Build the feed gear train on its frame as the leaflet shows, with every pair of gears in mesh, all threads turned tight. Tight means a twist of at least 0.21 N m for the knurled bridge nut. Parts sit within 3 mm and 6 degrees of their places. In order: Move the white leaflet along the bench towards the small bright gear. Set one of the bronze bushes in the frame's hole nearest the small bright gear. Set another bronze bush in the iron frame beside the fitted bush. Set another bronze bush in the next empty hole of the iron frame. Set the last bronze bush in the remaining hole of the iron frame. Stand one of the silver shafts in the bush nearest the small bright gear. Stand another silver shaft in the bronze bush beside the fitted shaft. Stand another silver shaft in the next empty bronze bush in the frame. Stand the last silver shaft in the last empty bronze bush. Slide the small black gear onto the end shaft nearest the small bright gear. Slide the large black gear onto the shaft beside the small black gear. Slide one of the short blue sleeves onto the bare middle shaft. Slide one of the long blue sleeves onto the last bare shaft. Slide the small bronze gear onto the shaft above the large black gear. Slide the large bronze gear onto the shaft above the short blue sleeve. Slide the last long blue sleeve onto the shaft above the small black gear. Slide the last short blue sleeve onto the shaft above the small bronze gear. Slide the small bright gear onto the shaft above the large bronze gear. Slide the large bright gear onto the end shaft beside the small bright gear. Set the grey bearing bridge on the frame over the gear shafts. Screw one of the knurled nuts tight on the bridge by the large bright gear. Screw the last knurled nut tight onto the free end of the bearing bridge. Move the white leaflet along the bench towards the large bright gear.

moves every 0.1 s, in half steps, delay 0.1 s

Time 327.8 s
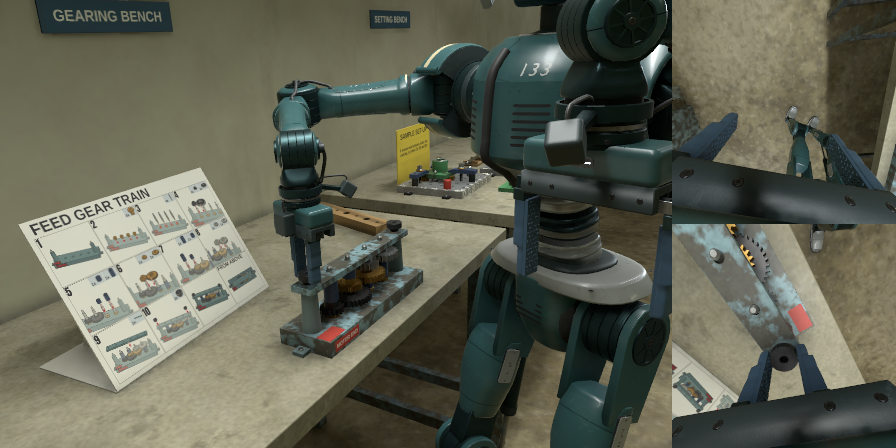C518 R484590459500600499553499415031e480525535 L553552355500600500439500579110e627486359

R500500500502540501500
R500500500500542500500
R500500500500540500500
R500500500500532500500
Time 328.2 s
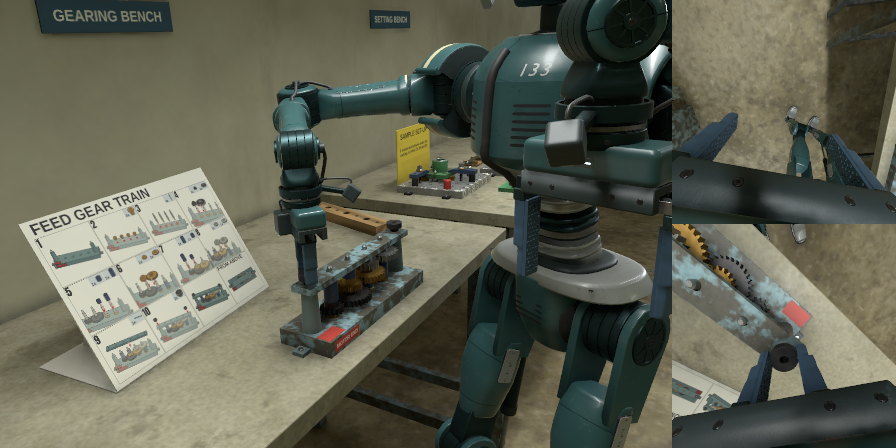C518 R484590459500600500523500403031e480526535 L553552355500600500439500579110e627486359

R500500500500488500500
hold
hold
hold
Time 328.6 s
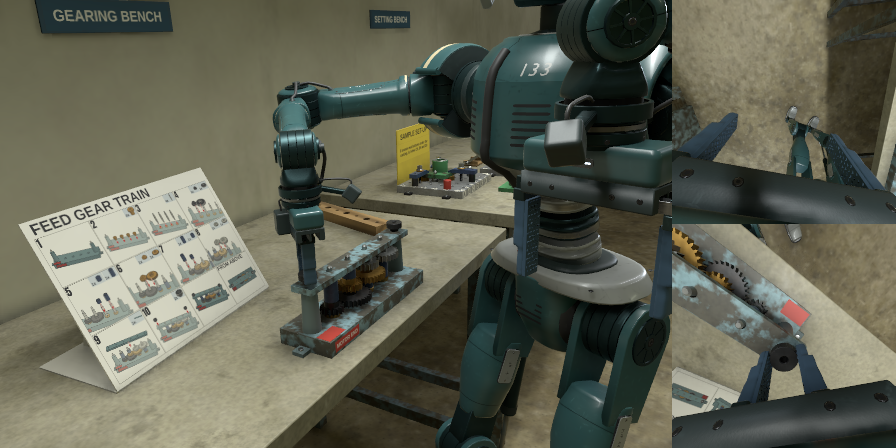C518 R484590459500600500527499404031e480526535 L553552355500600500439500579110e627486359

hold
R500500500500520500500
R500500500500542500500
R500500500500556500500
R500500500500558500500
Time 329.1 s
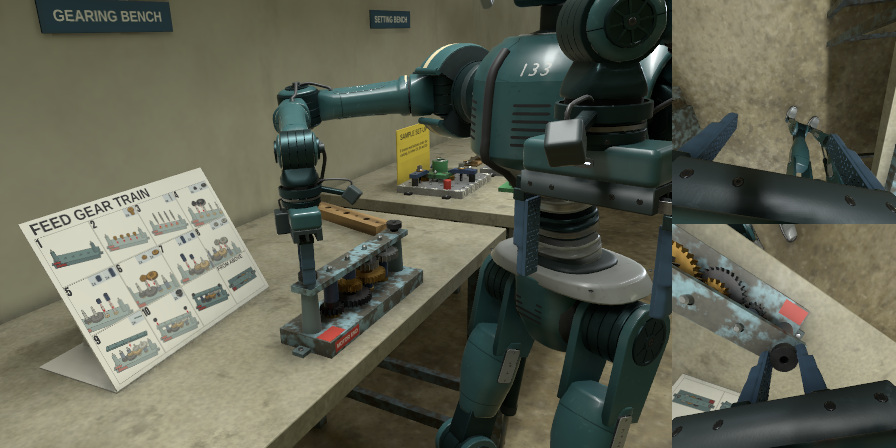C518 R484590459501600499503499400031e480526535 L553552355500600500439500579110e627486359

R500500500500556500500
R500500500500554500500
R500500500502556501500
R500500500502554501500
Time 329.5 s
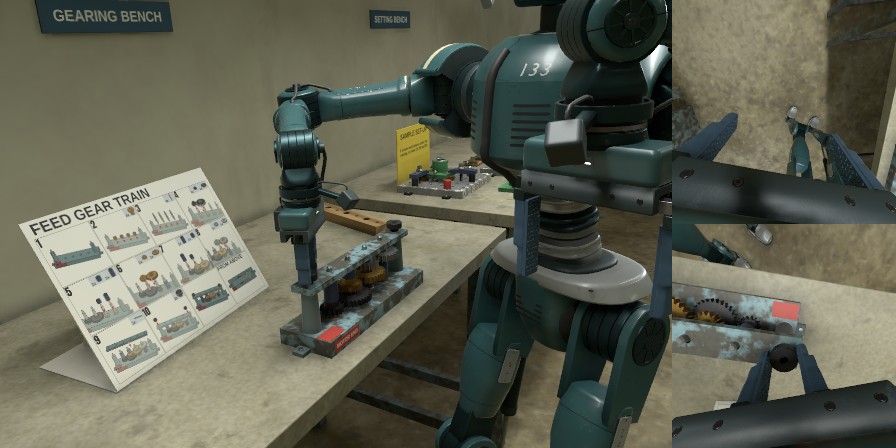C518 R484590459501600499469499405032e480527535 L553552355500600500439500579110e627486359

R500500500500534500500
hold
R500500500500502500500
hold
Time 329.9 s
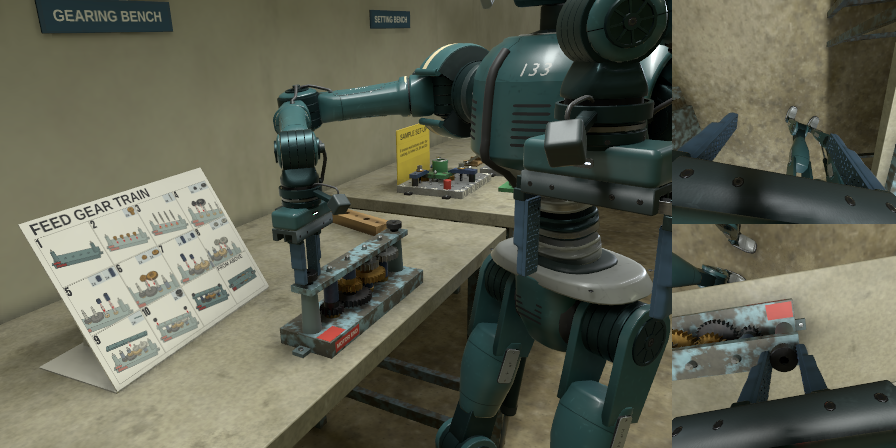C518 R484590459500600500451500413031e480528535 L553552355500600500439500579110e627486359

R500500500500504500500
R500500500500518500500e499490502
R500500500500532500500
R499500502500526500500
hold
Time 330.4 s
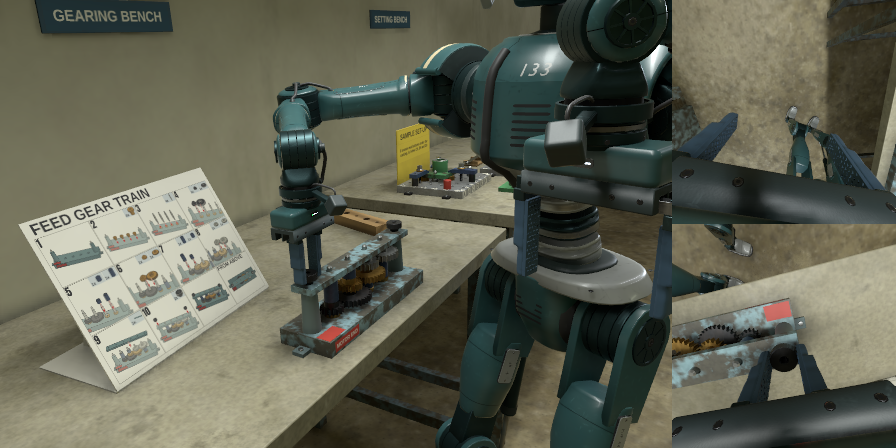C518 R484590459500600499440500420031e480527535 L553552355500600500439500579110e627486359

hold
R500500500500502500513
hold
hold
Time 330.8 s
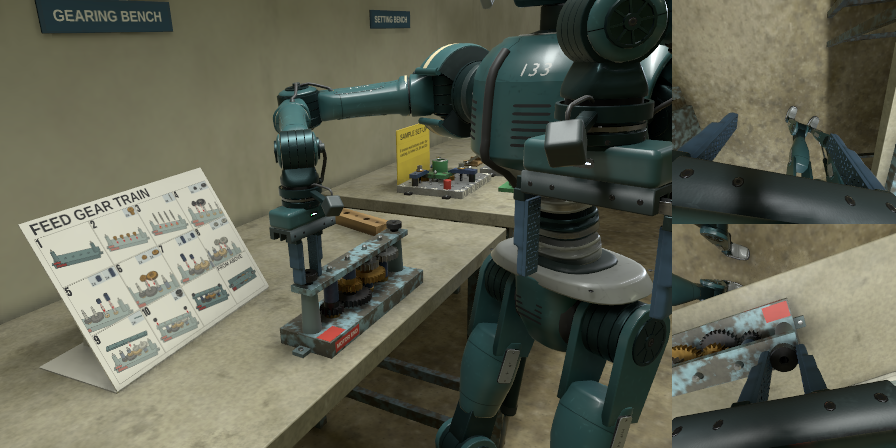C518 R484590459500600499438500422037e480527535 L553552355500600500439500579110e627486359

R500500500
R500500500500494500500
R500500500500458500500
R500500500500420500500
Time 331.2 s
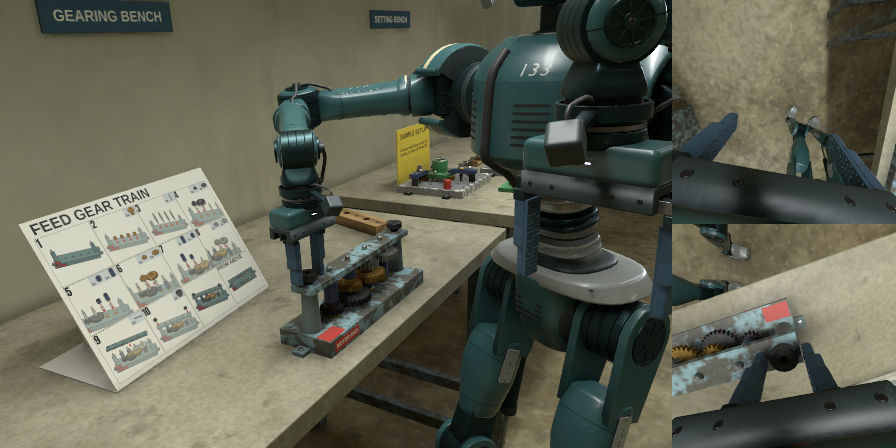C518 R484590459500600499442500419044e480527535 L553552355500600500439500579110e627486359

R500500500500402500500
R500500500500398500500
R500500500500396500500
R500500500500396500500
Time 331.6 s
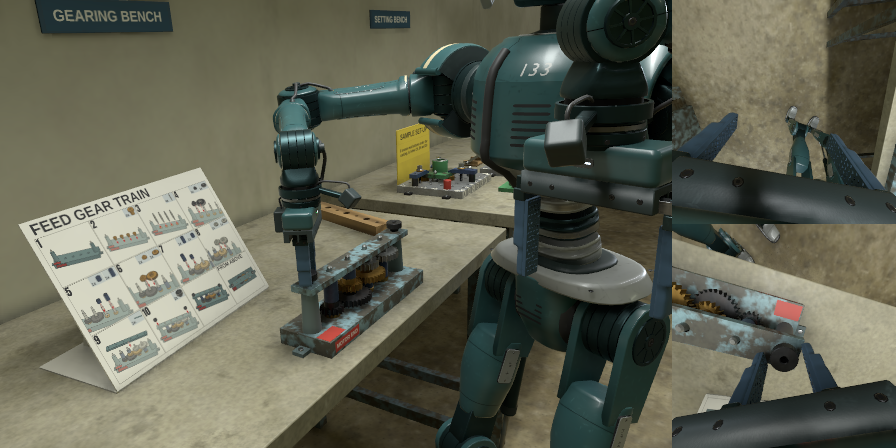C518 R484590459501600499510499400044e480526535 L553552355500600500439500579110e627486359

R500500500500396500500
R500496500500404500500
R500482500500440500500e499484502
R499462502e499474502
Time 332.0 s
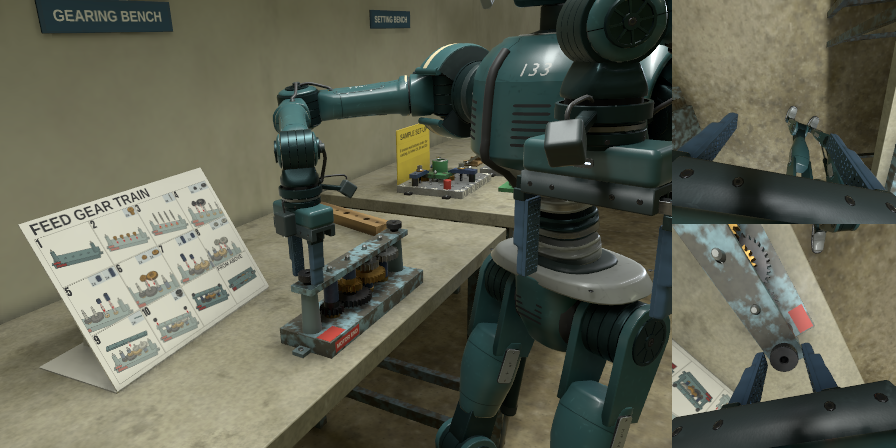C518 R484589459500600500572500431044e480525535 L553552355500600500439500579110e627486359

R499440513498496499500
R500430532494498498516
R500440560486498497500
R498456585481496494500
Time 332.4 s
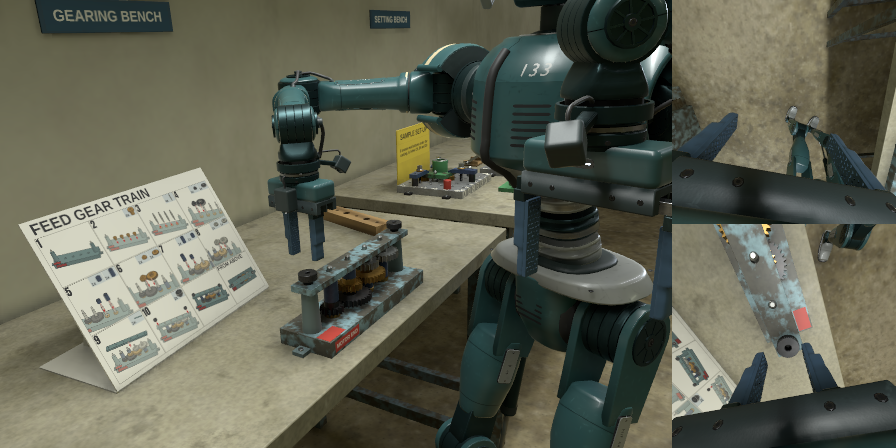C518 R483575466501600495576495435053e482520545 L553552355500600500439500579110e627486359

R499466599479494494500
R501468600479494494500
R501470600479496494500
R498470601479496494500
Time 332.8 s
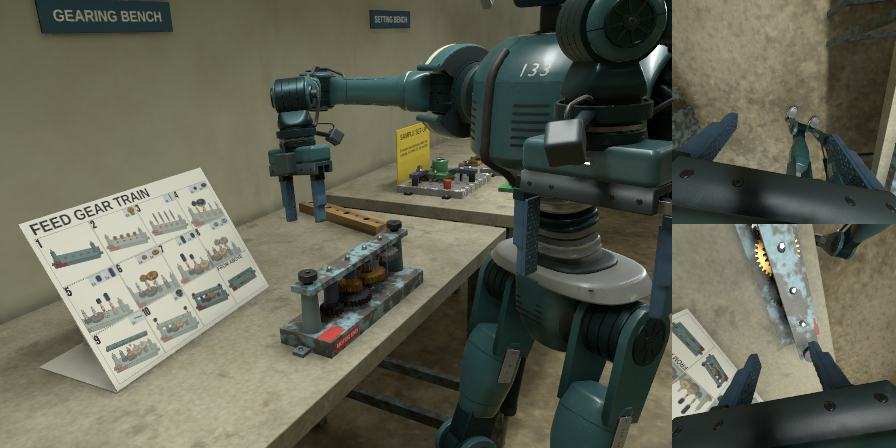C518 R483568487506597479578482440060e495521573 L553552355500600500439500579110e627486359

R498468602481496494500
R499468599481494494500
R499468599479494494500
R498468601479494494500
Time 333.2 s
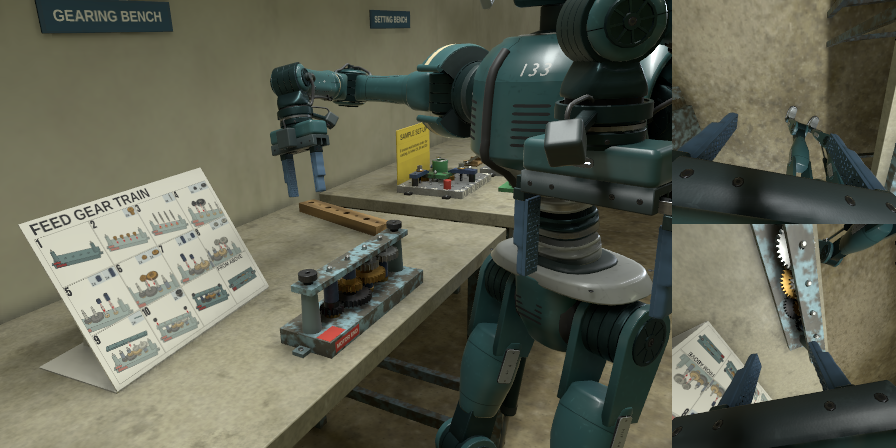C518 R482562506510593466579471446060e515521593 L553552355500600500439500579110e627486359

R498466601479494494500
R499466599478496496500
R499468599480496496500e571508528
R499468599481494494500e553510517
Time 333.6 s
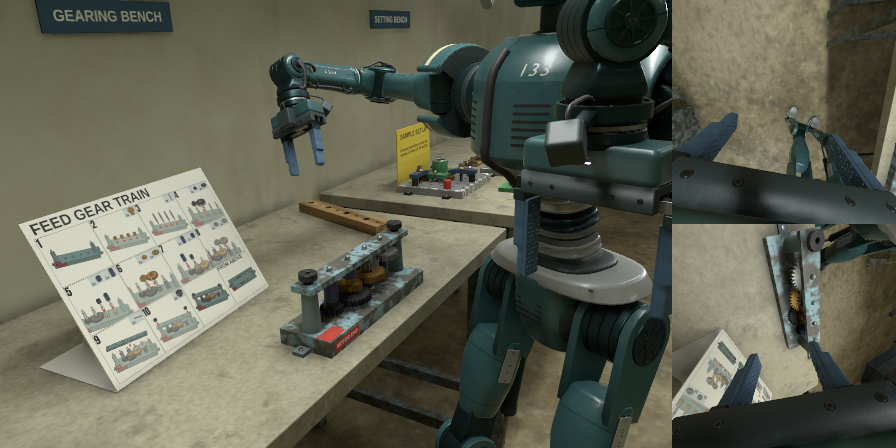C518 R482555528515586451579460454060e534522602 L553552355500600500439500579110e627487359

R498470590483494495500e537508509
R497474577484496496500e526506504
R499482556489496496500
R498488536493496497500
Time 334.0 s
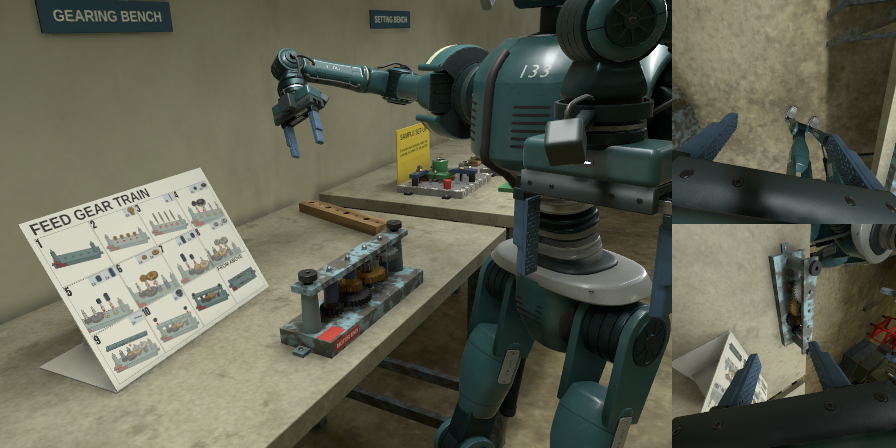C518 R481548548520578440579452463060e540523603 L553551355500600500439500579110e627486359

R500494517
hold
R500500500
hold
